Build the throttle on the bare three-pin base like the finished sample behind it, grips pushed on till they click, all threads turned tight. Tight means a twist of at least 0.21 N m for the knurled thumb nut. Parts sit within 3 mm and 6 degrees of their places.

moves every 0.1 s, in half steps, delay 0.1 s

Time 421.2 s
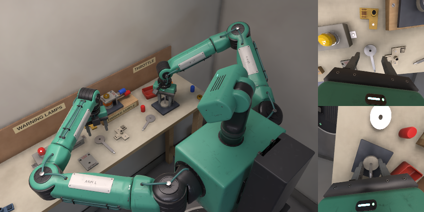C544 R503758521500600500405500532044e587666533 L424749465500600500592500539068e405705375

L497546495
L499548497
L501540498
L501526498
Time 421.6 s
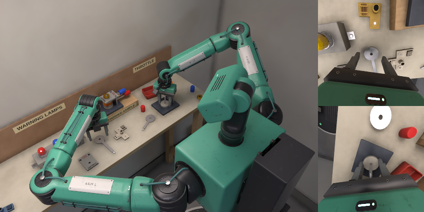C544 R503758521500600500405500532044e587666533 L424757464500600500593500538068e405710373

L500514500
hold
L503500499
L503498499500500500460
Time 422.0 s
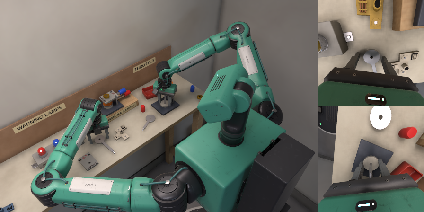C544 R503758521500600500405500532044e587666533 L424762464500600500593500538068e405712373

L501498498500500500460
L500498500500500500460
L500498500500500500490
L501498498500500500490
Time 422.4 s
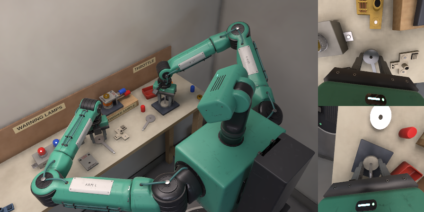C544 R503758521500600500405500532044e587666533 L424762464500600500593500538045e405712373

L501498498500500500490
hold
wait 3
R501502498500500500520 L503488499
R501500498 L503474499
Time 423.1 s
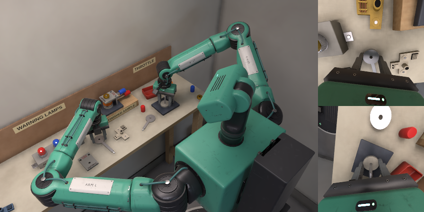C544 R503758521500600500405500532044e587666533 L424762464500600500593500538045e405712373

L501452498
R503494499 L506434502500494500500
R503486499 L532434519500468500500
R503476499 L562444540500444500500
